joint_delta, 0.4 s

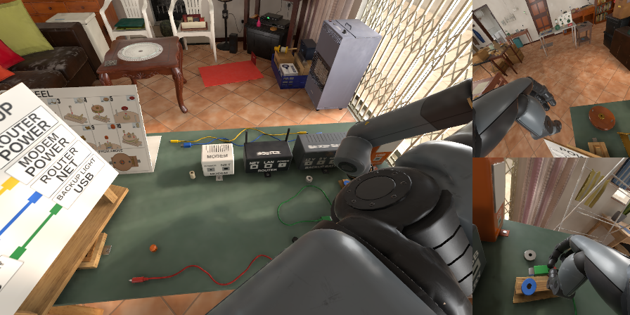R joints 43 120 -100 115 -111 64 -9, 161 -576 31, 11 -17 -98, -85 -52 -1, 0, tips 15 39 108, 24 51 110, 6 44 66, -13 42 59. L joints 117 108 -79 103 -99 111 -84, 459 402 498, 26 -13 -96, -18 -98 9, 30, tips 17 -23 123, 26 -70 124, 6 -70 124, -15 -70 121. Torso joints 663. Base. Head -35 50. Camera 113 -44 614, 53 -37 -77, -57 -82 0

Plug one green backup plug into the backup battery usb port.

R511469522454526535484501t504504498i500496497m500500501r500500501 L500499500499500500500501t500500500i500500500m500501500r500500500 B500500500 E501499
